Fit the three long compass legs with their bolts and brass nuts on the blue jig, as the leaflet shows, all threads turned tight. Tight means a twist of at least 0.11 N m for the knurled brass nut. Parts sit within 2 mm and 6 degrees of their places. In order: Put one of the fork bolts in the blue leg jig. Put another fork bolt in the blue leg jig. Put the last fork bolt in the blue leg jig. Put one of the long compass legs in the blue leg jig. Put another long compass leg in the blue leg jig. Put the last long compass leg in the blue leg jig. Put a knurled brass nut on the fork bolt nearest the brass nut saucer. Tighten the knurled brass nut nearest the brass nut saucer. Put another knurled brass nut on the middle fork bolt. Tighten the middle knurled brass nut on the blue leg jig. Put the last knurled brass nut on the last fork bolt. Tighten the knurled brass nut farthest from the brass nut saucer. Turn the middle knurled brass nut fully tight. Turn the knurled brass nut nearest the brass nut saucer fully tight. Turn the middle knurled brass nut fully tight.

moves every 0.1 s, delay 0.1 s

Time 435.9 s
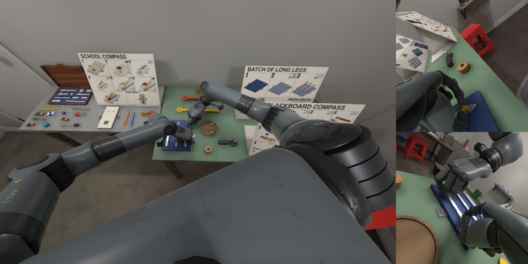C561 R496667358487599492416485448000t535577594i530610621m506540565r487538559e572593313 L486665324500600500400500505002t517468607i525443609m506455564r487458557e409583268 E476561

Ri500496501 L501501499500531500500
Ri501496501 L501501499499531500500
Ri500496501 L501501499499530500500
Ri500496501 L501501499499530500500
Ri500496502 L501501499500530501500
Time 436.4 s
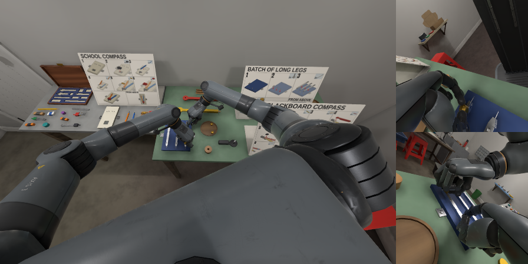C561 R496667358487599492416485448000t535577594i530610620m506540565r487538559e572593313 L487665323501600500415500553002t517468607i525443609m506455563r486458557e420582275 E476561

Ri500496502 L501501499500530501500
Ri500496502 L501501499500530501500
Ri500496501 L501501499499528500500e529493511
Ri500496501 L501501499499523500500
Ri500496501 L501501500500515501500
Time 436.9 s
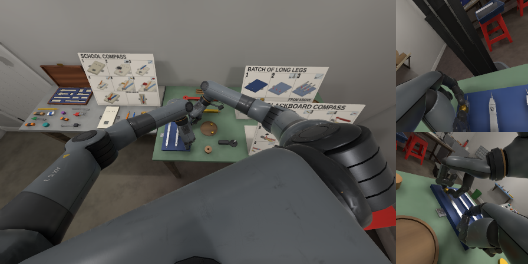C561 R496667358487599492416485448000t535577594i530610621m506540565r487538559e572593313 L487665323501600500459500591002t517468607i525443609m506455563r486458557e437579282 E476561

Ri500496502 L501501500500507501500
Ri500496502
Ri500496502
Ri500496501
Ri500496501 Lt500494498i499507496
Ri500496501 Lt500499500i500501500
Ri500496501 Lt500501500i500499500
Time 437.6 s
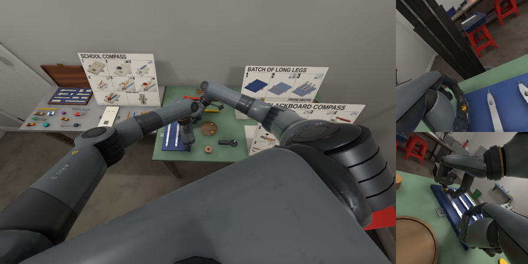C561 R496667358487599492416485448000t535577594i530610621m506540565r487538559e572593313 L487665323500600500468500595002t517468607i525443609m506455563r486458557e438579283 E476561

Ri500496502 Lt500502500i500498500
Ri500496502 Lt500502500i500498500
Ri500496502 Lt500503500i500497500
Ri500496501 Lt500504501i500496500
Ri500496501 L499500500t500503500i500496500m500500501r500500501
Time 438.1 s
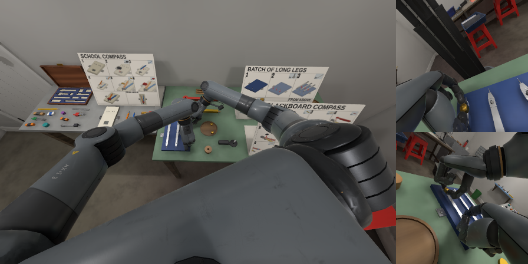C561 R496667358487599492416485448000t535577594i530610621m506540565r487538559e572593313 L487666323500600500468500595007t517471607i525441609m506455563r486458557e439579282 E476561

Ri500496501 Lt500499500i500497500m500501505r500501505
Ri500495502 Lm500500506r500501505
Ri500495502 L500500501500495500500m500500506r500501505
Ri500495502 L500499501500484500500m500500506r500501505
Ri500495502 L500499502500472500500m500500505r500501504
